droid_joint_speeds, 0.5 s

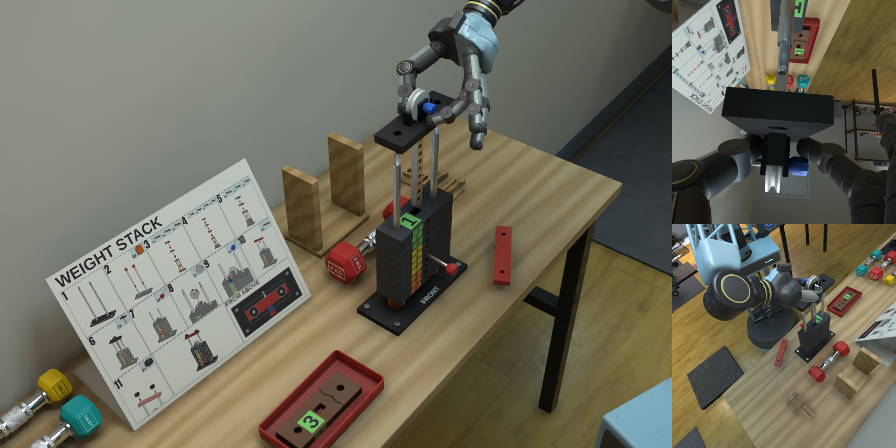R joints -6 33 -15 89 55 96 136, 700 159 418, -29 78 -55, -93 -36 -3, 31, tips 0 -32 175, 30 96 176, 0 23 177, -30 108 170. Torso joints 530. Camera -248 825 1186, 67 -35 -66, -49 -87 -4

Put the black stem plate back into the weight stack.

[0.01, 0.04, 0.01, 0.02, 0.00, -0.02, -0.06, 0.89, 0.000, 0.000, 0.000, 0.000, 0.000, 0.000, 0.000, 0.000, 0.000, 0.000, 0.000, 0.000, 0.000]
